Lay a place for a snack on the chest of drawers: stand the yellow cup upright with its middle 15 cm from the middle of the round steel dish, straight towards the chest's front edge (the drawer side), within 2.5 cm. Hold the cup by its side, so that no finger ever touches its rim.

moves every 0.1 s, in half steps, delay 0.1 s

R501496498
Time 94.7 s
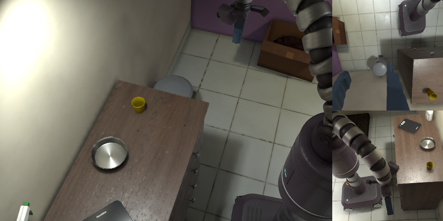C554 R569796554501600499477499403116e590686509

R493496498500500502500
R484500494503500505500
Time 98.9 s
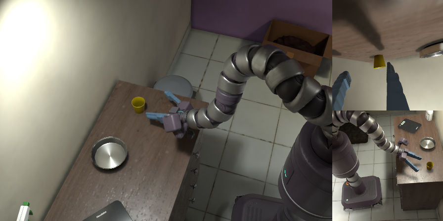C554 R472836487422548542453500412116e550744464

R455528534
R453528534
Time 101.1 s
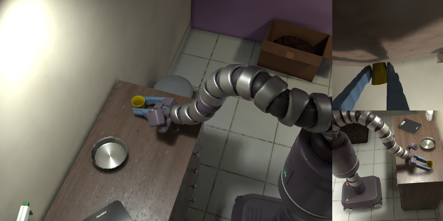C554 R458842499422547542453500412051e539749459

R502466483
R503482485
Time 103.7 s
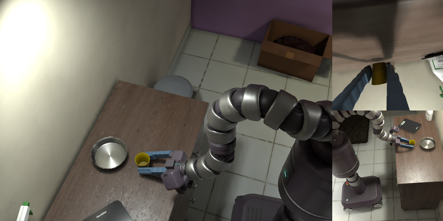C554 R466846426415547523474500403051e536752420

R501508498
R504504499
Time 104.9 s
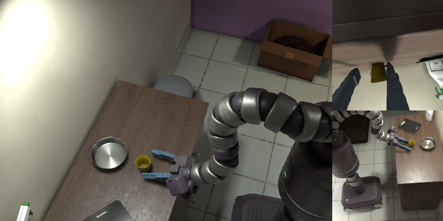C554 R473845421416548523474501403090e539749420

R552448487492500475500
R543438492491500471500
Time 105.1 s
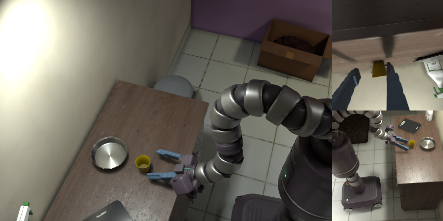C554 R477842420418553522474501403090e539745421

R530440495493500473500
R519448495494498477500
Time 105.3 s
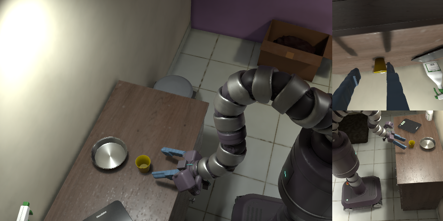C554 R483834418426564521474501403090e542727425

R512464497494498485500
R506474501496500491500
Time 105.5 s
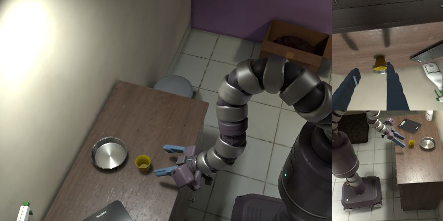C554 R484831418430569519474501403090e543722425

R502488501e508486508
Re505498511
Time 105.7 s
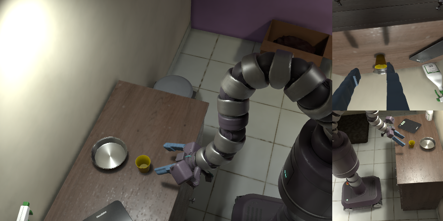C554 R485828418433572518474501403090e544717426

hold
hold
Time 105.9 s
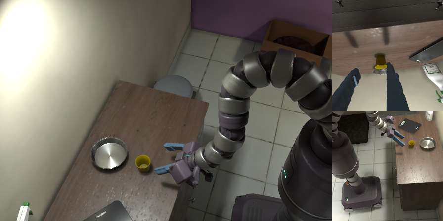C554 R485828418433572518474500403090e544717427

hold
hold
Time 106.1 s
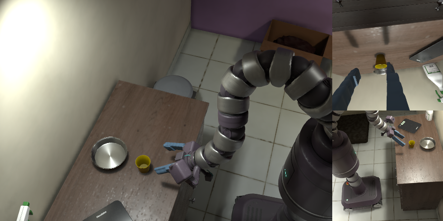C554 R485828418433572518474500403090e544717427

hold
R502496500
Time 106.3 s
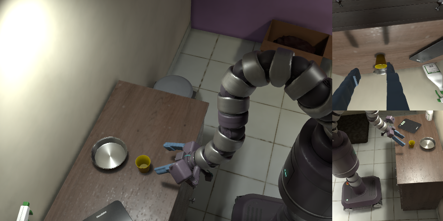C554 R485828418433572518474500403090e544717427

hold
hold
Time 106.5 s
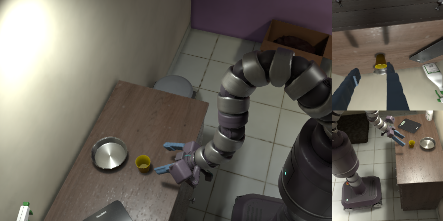C554 R485828417433572518474500403090e544717427

hold
hold
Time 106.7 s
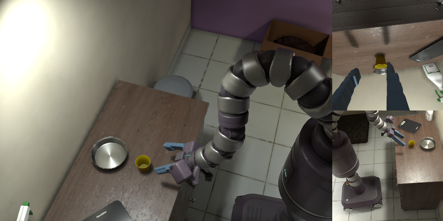C554 R485828417433572518474500403090e544717427

hold
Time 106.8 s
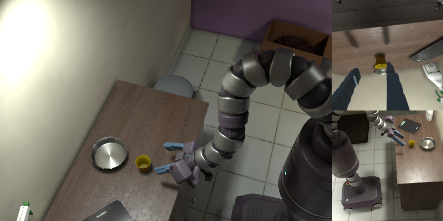C554 R485828417433572518474500403090e544717427

hold
hold
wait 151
done
